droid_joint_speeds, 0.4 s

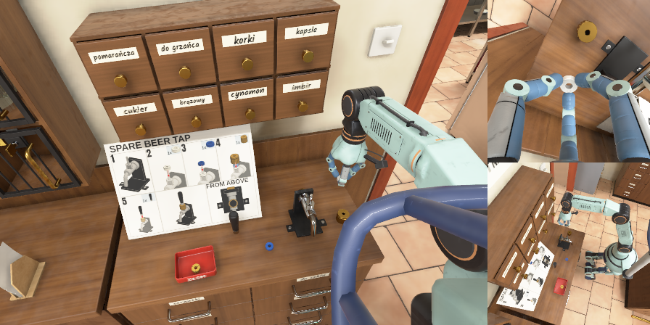R joints 10 13 73 2 81 -91, 506 -77 131, 1 0 -100, 15 99 0, 19, tips 0 -17 146, 15 9 146, -16 9 146. Torso joints 109. Base. Camera 66 345 746, 69 -20 -69, -33 -94 -6

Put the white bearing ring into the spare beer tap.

[-0.37, -0.25, -0.01, -0.08, 0.25, 0.37, 0.97, 0.000, 0.000, 0.000, 0.000, 0.000, 0.000, 0.000, 0.000, 0.000, 0.000, 0.000, 0.000, 0.000]
